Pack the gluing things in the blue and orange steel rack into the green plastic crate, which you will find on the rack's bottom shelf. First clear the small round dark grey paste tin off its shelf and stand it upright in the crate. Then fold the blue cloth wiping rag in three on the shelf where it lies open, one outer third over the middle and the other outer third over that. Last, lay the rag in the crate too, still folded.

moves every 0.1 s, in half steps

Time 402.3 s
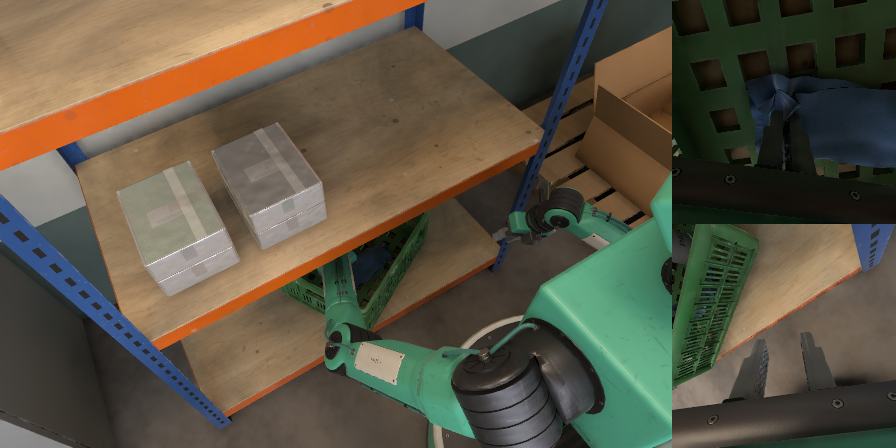C554 R587767424459588524591538514031e687751370 L478821424502600502578498563004e492733337

L500510500
L500508500
L500502500
hold
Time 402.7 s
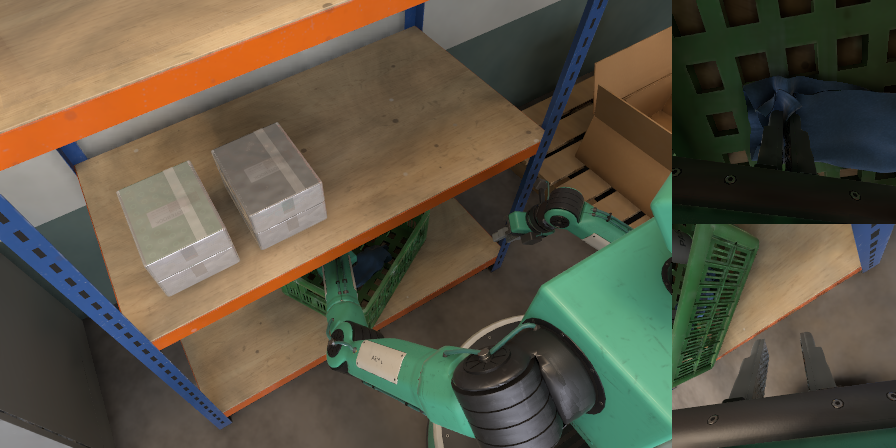C554 R587767424459588524591539514031e687751370 L478822424502600502578498563004e493733338

L499500497500500500512
L497500496
L496498495500500500513
L496496495
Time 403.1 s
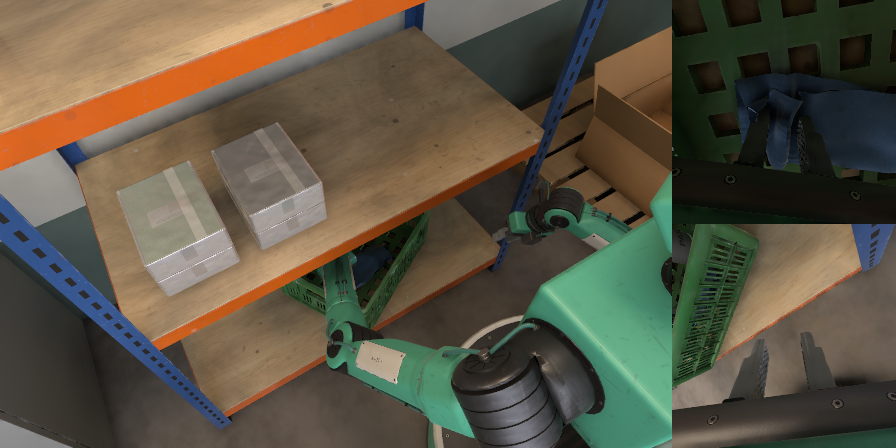C554 R587767424459588524591538514031e687751370 L478823424502600502578498563028e492733338

L496498495500500500512
L496498495
L496498495500500500512
L496498495
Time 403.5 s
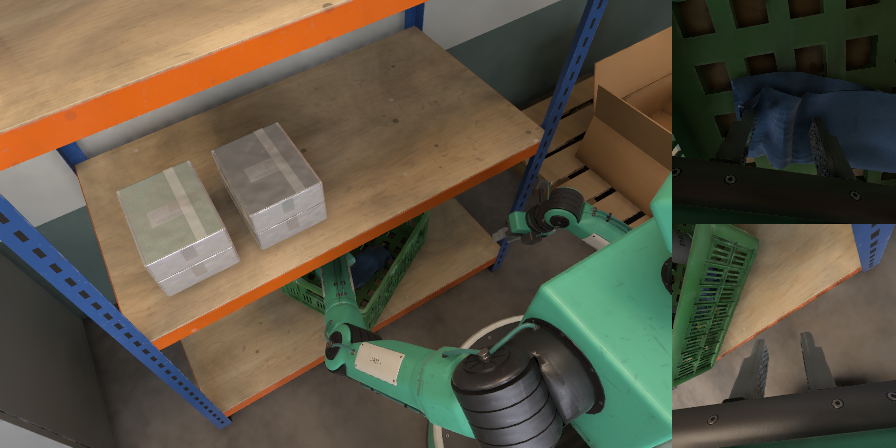C554 R587767424459588524591539514031e687751370 L477823423502600502578498563052e492734337

L496498498500500500512
L496498498
L496498498
L497500496
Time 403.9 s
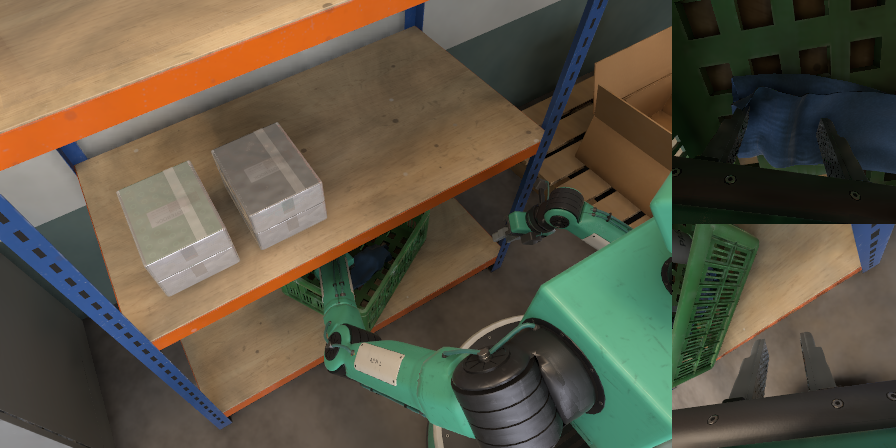C554 R587767424459588524591538514031e687751370 L476823422502600502578498563064e491733337

hold
hold
hold
L503478504
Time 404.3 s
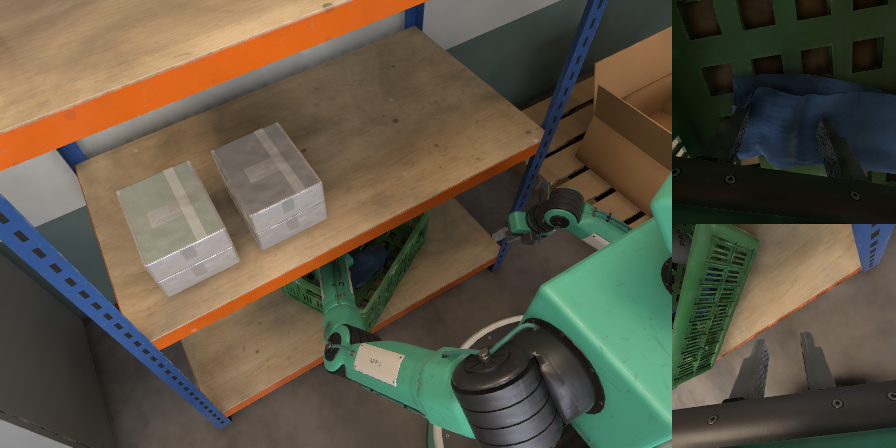C554 R587767424459588524591538514031e687751370 L476823422502600502578498563064e491734337

L508454507
L523430508505500503500
L538422502511498504500
L546424482518496505500
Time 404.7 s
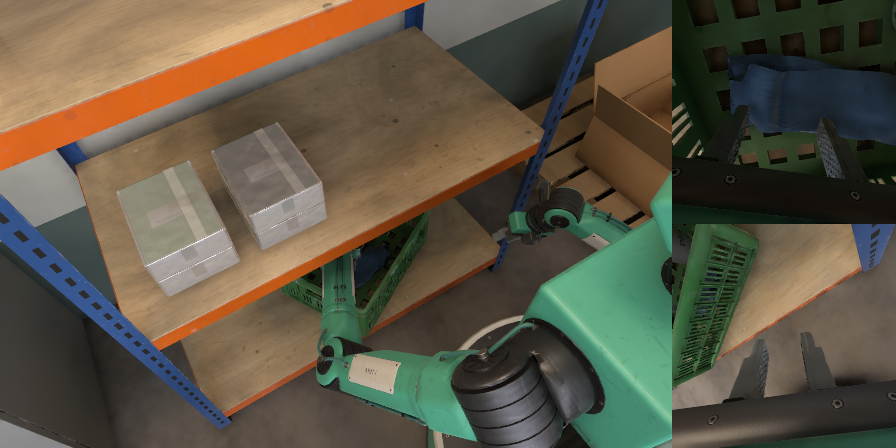C554 R587767424459588524591539514031e687751370 L480810423500600505578497563064e488734330

L545434463521494507500
L531460469516496504500
hold
hold
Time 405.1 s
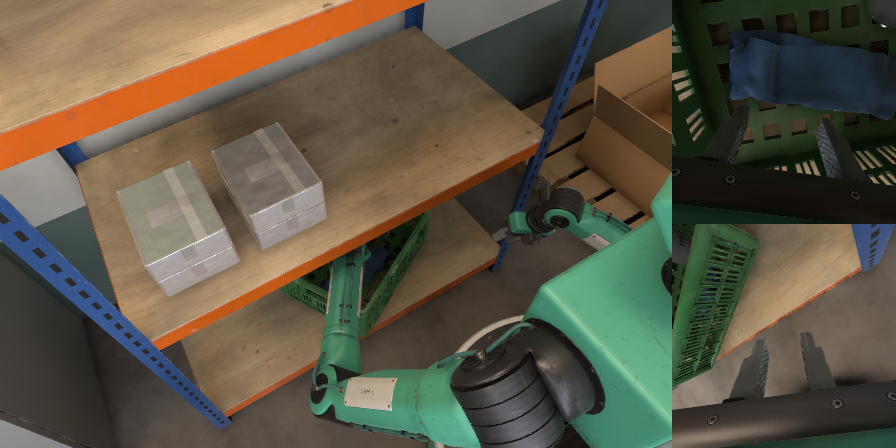C554 R587767424459588524591539514031e687751370 L487801418496599516576492564064e484737317

hold
hold
hold
L513472480511500506500
L527446462522498510500
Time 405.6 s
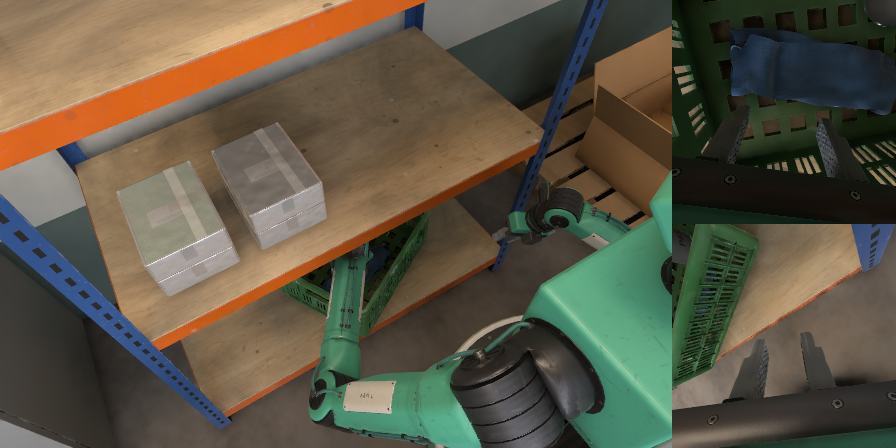C554 R587767424459588524591539514031e687751370 L488798416494598521576491564064e484738315

L533430452530498512500e479504409
L535426448530498512500e481500410
L536424447530498512500e486498413
L536422447528498511500
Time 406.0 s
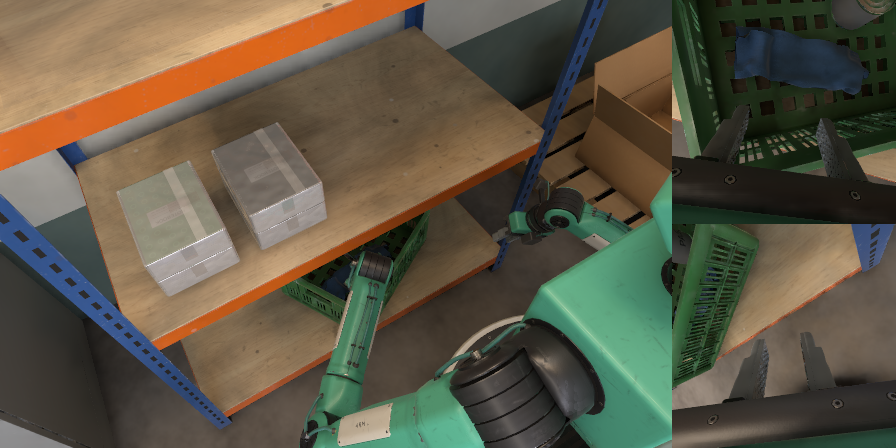C554 R587767424459588524591539514031e687751370 L496782405485590542576484562064e480738295

L534426450526498512500
L532432454526498512500
L525444463520498509500
L517458473515498506500
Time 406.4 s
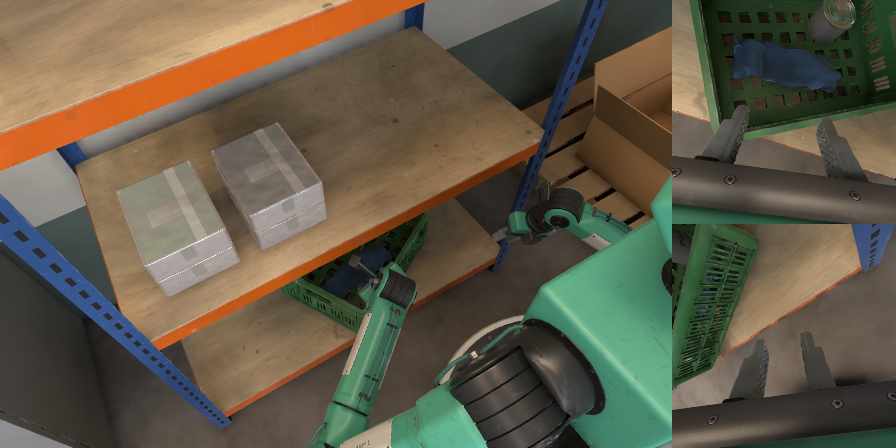C554 R587767424459588524591538514031e687751371 L502769397478581555577479560064e480738282

L509478487
L503492495
L501498498
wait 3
L500500500
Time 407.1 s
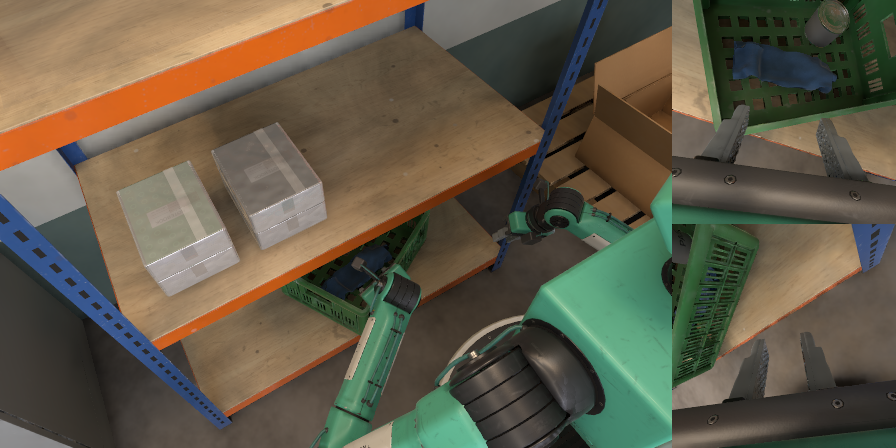C554 R587767424459588524591538514031e686751371 L503767395478579557577479560064e480737280

hold
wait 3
L501500498
hold
hold
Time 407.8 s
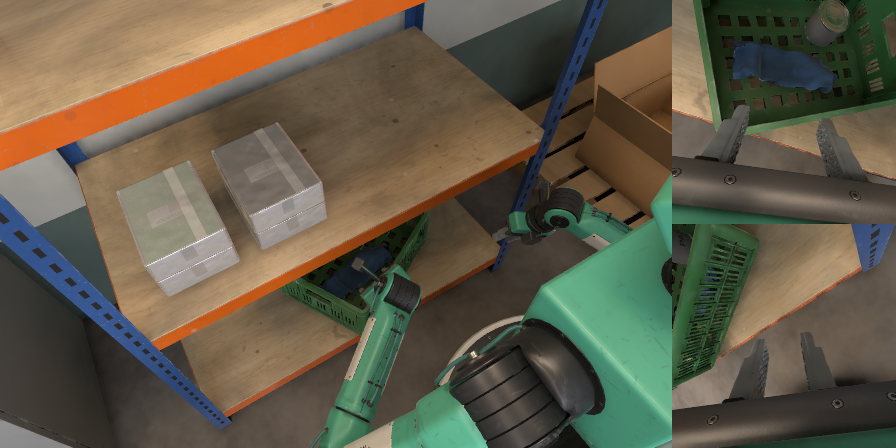C554 R587767424459588524591538514031e687751371 L503768395478579557577479560064e480737280

L500498500
hold
hold
hold
